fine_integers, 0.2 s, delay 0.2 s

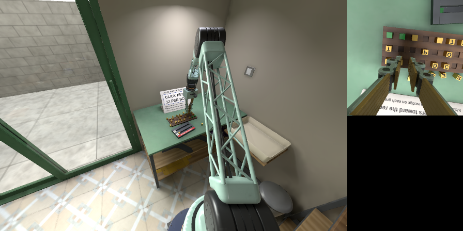R 843 -410 70, -2 2 -100, 6 100 2, 19. Base. Camera 55 171 804, 68 -35 -64, -46 -89 0
84338,-40997,7048,-856,-31199,-328,1890,0,0,0

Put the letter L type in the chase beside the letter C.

87779,-44779,6050,2951,-31265,-78,1836,-13,0,2
